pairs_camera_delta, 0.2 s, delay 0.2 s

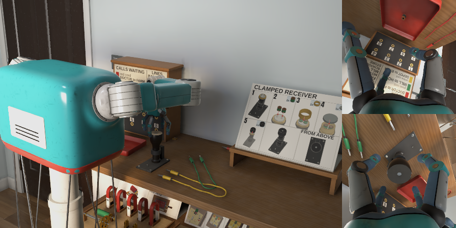R -64 72 1793, -1 94 33, -90 -16 41, 99, tips 0 -56 123, 56 0 123, 0 56 123, -56 0 123. L -292 -20 1928, 43 56 71, -68 72 -15, 60, tips 0 37 123, 95 0 110, 0 -37 123, -95 0 110. Base. Camera 800, 1 -95 -32

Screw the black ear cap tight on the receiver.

R: position x=+44 y=-31 z=-51 rotation rx=+12.7 ry=+2.2 rz=-5.8 grip=+1 index index_x=+0 index_y=+0 index_z=+0 middle middle_x=+0 middle_y=+0 middle_z=+0 ring ring_x=+0 ring_y=+0 ring_z=+0 | L: position x=+0 y=+0 z=+0 rotation rx=+0.0 ry=+0.0 rz=+0.1 grip=+1 thumb thumb_x=+0 thumb_y=+0 thumb_z=+0 index index_x=+1 index_y=+0 index_z=-1 middle middle_x=+0 middle_y=+0 middle_z=+0 ring ring_x=-2 ring_y=+0 ring_z=-1 | base forward=+0 left=+0 turn_left=+0.0
